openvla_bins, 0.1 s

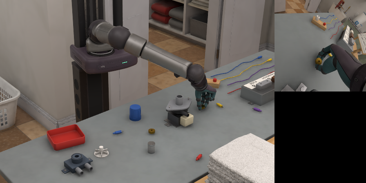R 294 64 2075, 0 89 46, 58 -37 73, 21, tips 15 28 124, 23 64 126, 6 63 125, -10 43 56, -22 42 51. Base. Camera 1014, 0 -89 -45

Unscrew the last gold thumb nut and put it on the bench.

128 119 123 128 133 131 70 128 126 128 128 130 128 128 130 128 128 128 128 128 128 128 128 128 128
